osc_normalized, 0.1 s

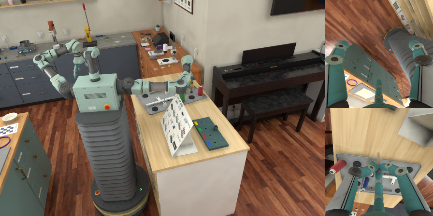R 278 -666 240, 1 0 -100, 0 100 0, 3, tips 0 -9 145, 9 5 146, -9 5 146. L 403 205 378, 0 0 -100, 0 -100 0, 142, tips 0 82 147, 71 -41 147, -71 -41 147. Base. Camera -1429 -428 1232, 82 -1 -57, -5 -100 -5

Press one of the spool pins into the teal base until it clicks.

[-0.138, -0.043, -0.015, 0.000, 0.000, 0.000, 0.71, 0.000, 0.000, 0.000, 0.000, 0.000, 0.000, 0.000, 0.000, 0.000, 0.000, 0.000, 0.000, 0.000, 0.000, 0.000, -1.00, 0.000, 0.000, 0.000, 0.000, 0.000, 0.000, 0.000, 0.000, 0.000, 0.000, 0.000, 0.000]
